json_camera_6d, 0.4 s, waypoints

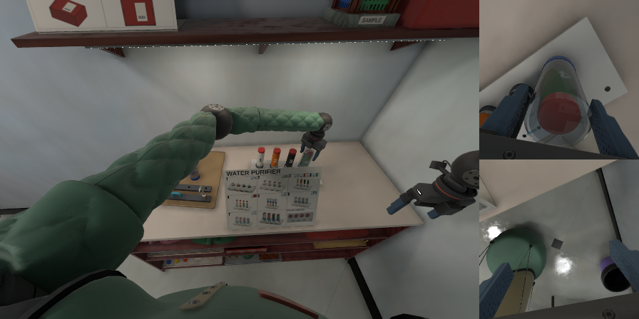R 535 164 526, 1 68 74, 99 8 -8, 110. L 373 -27 922, 1 68 74, 62 57 -53, 69. Base. Head 7 47. Camera 817, -1 -68 -74
{"right": {"position": [0.535, 0.164, 0.526], "rotation": [0.119, -0.731, 0.672, 0.993, 0.084, -0.085], "gripper": 0.110}, "left": {"position": [0.373, -0.027, 0.922], "rotation": [0.782, -0.461, 0.420, 0.624, 0.573, -0.532], "gripper": 0.069}, "base": [0.000, 0.000, 0.000], "head": [0.119, 0.821]}

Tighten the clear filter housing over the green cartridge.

{"right": {"position": [0.535, 0.164, 0.525], "rotation": [0.119, -0.731, 0.671, 0.993, 0.083, -0.085], "gripper": 0.110}, "left": {"position": [0.373, -0.026, 0.922], "rotation": [0.008, -0.734, 0.679, 1.000, 0.002, -0.010], "gripper": 0.069}, "base": [0.000, 0.000, 0.000], "head": [0.119, 0.821]}
